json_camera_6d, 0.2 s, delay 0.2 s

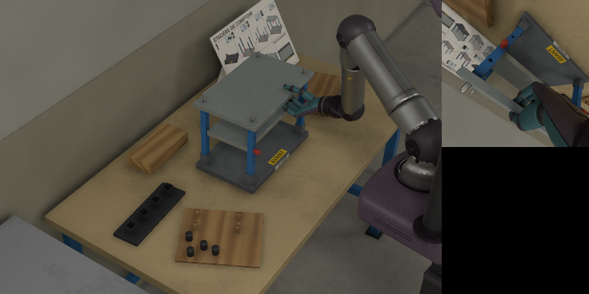R 210 -186 2259, -78 -61 14, -33 58 75, 0, tips 15 40 123, 21 54 124, 4 55 126, -13 53 121, -27 55 108. Base. Camera 1564, 0 -77 -63
{"arm": {"position": [0.210, -0.186, 2.259], "rotation": [0.540, -0.532, 0.652, -0.325, 0.582, 0.745], "gripper": 0.000, "thumb": [0.015, 0.040, 0.123], "index": [0.021, 0.054, 0.124], "middle": [0.004, 0.055, 0.126], "ring": [-0.013, 0.053, 0.121], "little": [-0.027, 0.055, 0.108]}, "base": [0.000, 0.000, 0.000]}

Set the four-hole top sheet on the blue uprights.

{"arm": {"position": [0.210, -0.185, 2.259], "rotation": [0.540, -0.532, 0.653, -0.328, 0.582, 0.745], "gripper": 0.009, "thumb": [0.015, 0.035, 0.123], "index": [0.021, 0.059, 0.125], "middle": [0.004, 0.061, 0.126], "ring": [-0.013, 0.057, 0.121], "little": [-0.027, 0.061, 0.108]}, "base": [0.000, 0.000, 0.000]}
